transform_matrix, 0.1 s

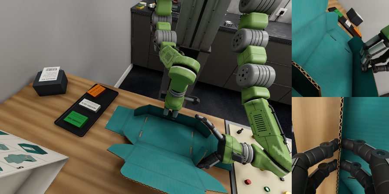R 483 -24 938, -12 1 -99, 99 8 -11, 0, tips 18 -5 146, 18 7 146, -18 5 145, -18 -8 146. L 601 79 966, -1 -98 -19, -74 -12 66, 126, tips 19 89 137, 18 -91 136, -18 -91 136, -18 89 137. Base. Camera 879 -53 1427, -67 -15 -73, -30 95 9
right matrix: -0.082 0.990 -0.115 0.483 0.996 0.084 0.012 -0.024 0.021 -0.114 -0.993 0.938; gripper: 0.000; thumb: 0.018 -0.005 0.146; index: 0.018 0.007 0.146; middle: -0.018 0.005 0.145; ring: -0.018 -0.008 0.146
left matrix: 0.676 -0.737 -0.008 0.601 -0.146 -0.124 -0.981 0.079 0.722 0.665 -0.191 0.966; gripper: 0.126; thumb: 0.019 0.089 0.137; index: 0.018 -0.091 0.136; middle: -0.018 -0.091 0.136; ring: -0.018 0.089 0.137
base: 0.000 0.000 0.000

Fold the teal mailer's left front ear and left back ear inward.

right matrix: -0.089 0.989 -0.121 0.482 0.996 0.091 0.007 -0.025 0.017 -0.120 -0.993 0.931; thumb: 0.019 0.016 0.133; index: 0.018 -0.026 0.125; middle: -0.018 -0.020 0.130; ring: -0.018 0.027 0.122
left matrix: 0.499 -0.860 -0.107 0.582 -0.227 -0.010 -0.974 0.090 0.836 0.510 -0.200 0.955; index: 0.018 -0.089 0.137; middle: -0.018 -0.088 0.137
